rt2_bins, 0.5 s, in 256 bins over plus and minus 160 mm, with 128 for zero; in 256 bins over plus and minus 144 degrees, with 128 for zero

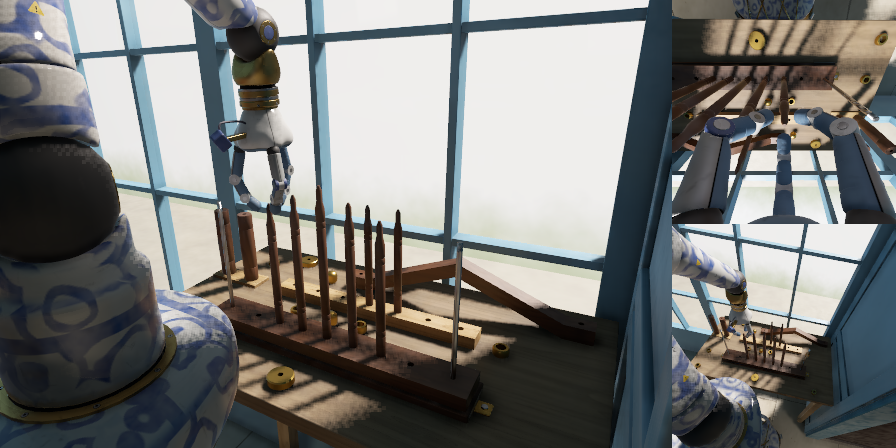R 413 62 260, 1 0 -100, 49 87 1, 28, tips 0 -22 146, 19 11 147, -19 11 147. Base. Camera -124 -413 473, 79 51 -34, 53 -85 -4

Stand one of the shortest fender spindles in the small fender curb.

0 188 107 153 128 128 128 205 128 128 128 128 128 128 128 128 128 128 128 128
